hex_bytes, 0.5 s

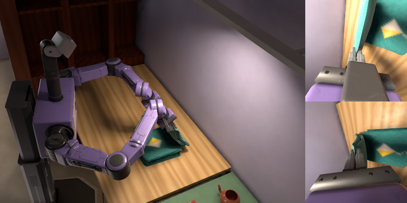R 194 1104 1122, 50 82 27, -73 57 -38, 7. L 125 1103 1253, 50 82 26, -73 57 -38, 7. Base. Camera 2119, 5 64 77, 100 -8 0

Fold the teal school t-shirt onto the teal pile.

7FA9538398317EA7F8F0880495783F8377E67F7F15800800800
